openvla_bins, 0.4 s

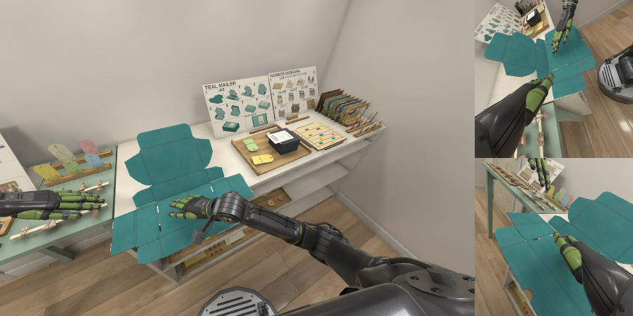R -158 228 555, -26 75 61, -80 -52 29, 28, tips 56 104 75, 27 143 97, 4 150 106, -19 132 110, -40 123 86. L -498 190 438, -8 82 57, -74 34 -58, 28, tips 55 -104 74, 26 -142 99, 4 -153 101, -17 -145 98, -40 -123 86. Base. Camera 1404, 0 -73 -69

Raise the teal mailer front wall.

128 128 128 128 128 128 75 128 128 128 128 128 128 128 129 127 128 133 122 128 128 128 152 130 107 121 125 160 76 128 128 128 128 128 128 128 128 128 128 128 128 128 128 128 128 128 128
